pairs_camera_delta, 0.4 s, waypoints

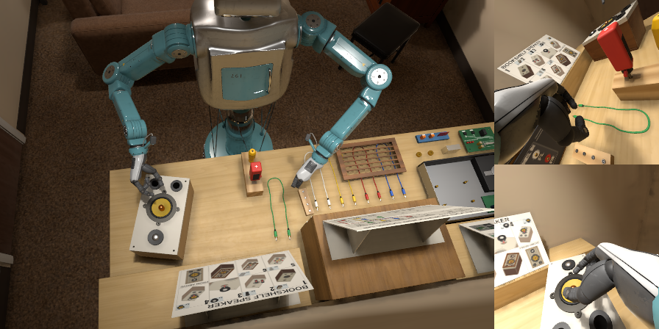R -332 87 1216, 59 68 44, -59 73 -33, 20, tips 15 22 124, 16 71 125, 6 43 74. L 204 71 1369, -20 49 85, 57 -64 51, 9, tips 17 -30 107, 18 -64 108, 6 -43 74. Base. Camera 2238, 4 -38 -92

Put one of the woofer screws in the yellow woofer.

R: position x=+0 y=+0 z=+0 grip=+1 thumb thumb_x=+0 thumb_y=+0 thumb_z=+0 index index_x=+0 index_y=+0 index_z=+0 middle middle_x=+0 middle_y=+0 middle_z=+0 | L: position x=+42 y=+39 z=+80 rotation rx=-6.1 ry=+25.0 rz=+10.8 grip=+1 thumb thumb_x=+0 thumb_y=+0 thumb_z=+0 index index_x=-1 index_y=+0 index_z=+0 middle middle_x=+0 middle_y=+0 middle_z=-1 | base forward=+0 left=+0 turn_left=+0.0
